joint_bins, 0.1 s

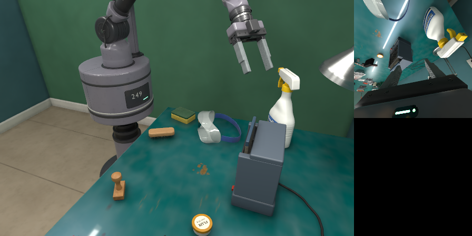R joints -14 38 78 -52 45 50, 707 55 303, 57 -27 -77, 39 92 -4, 75. Torso joints 110. Camera 1018 -638 556, -60 62 -51, 74 68 -4

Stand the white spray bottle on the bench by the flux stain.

120 135 116 117 137 140 175 128
